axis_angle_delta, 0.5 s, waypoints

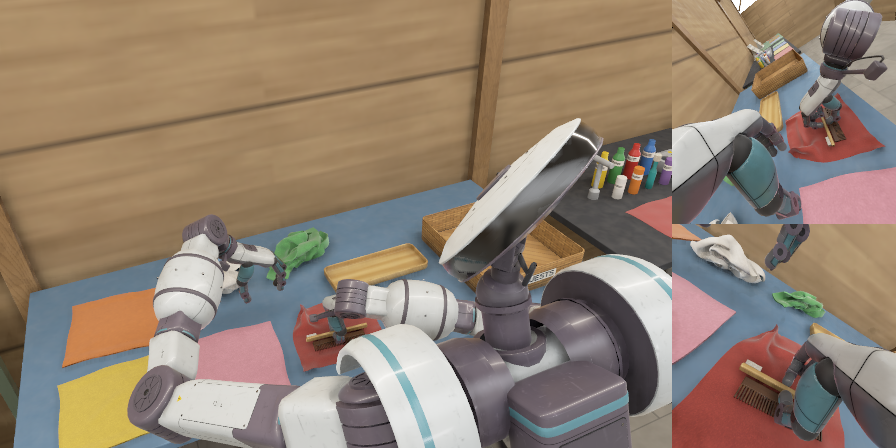R 695 41 809, 0 0 -100, 99 -15 0, 0, tips 24 43 133, 27 71 135, 9 54 82. L 797 208 954, 0 -2 -100, -17 98 -2, 75, tips 21 -10 153, 29 -105 155, 6 -106 155. Base. Camera -342 420 1898, 78 -30 -55, -38 -92 -4

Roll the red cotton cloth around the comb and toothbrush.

right position: 0.0 0.0 0.0; gripper: 0.9; thumb: 0.0 -0.5 0.0; index: -0.1 0.8 0.0; middle: 0.0 0.0 0.9
left position: 0.0 0.0 0.0; gripper: 7.5; thumb: 0.0 0.0 0.0; index: 0.0 0.0 0.0; middle: 0.0 0.0 0.0
base: 0.0 0.0 0.0
